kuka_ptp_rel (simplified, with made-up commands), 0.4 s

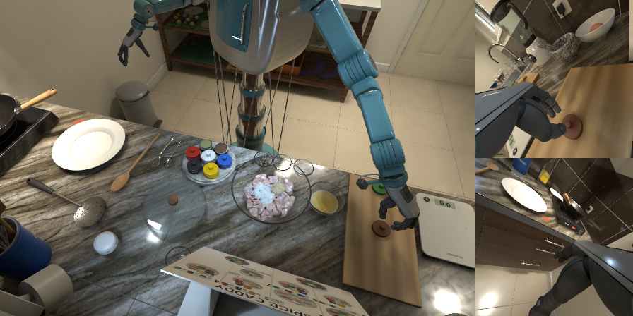R joints -13 41 6 109 35 -57 9, 382 -405 103, 0 0 -100, 100 0 0, 96, tips 15 -12 123, 21 106 124, 4 106 125. L joints -12 47 39 55 15 -56 55, 166 805 76, 0 0 -100, 9 -100 0, 22, tips 15 -28 124, 23 -65 125, 7 -65 125. Torso joints 496. Base. Camera 724 812 796, -38 -50 -78, -79 62 -1

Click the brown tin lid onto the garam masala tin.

L: PTP_REL {A1 3.97, A2 -0.40, A3 -2.86, A4 -6.61, A5 -1.56, A6 4.86, A7 -0.01}
L: GRIP(21.6)
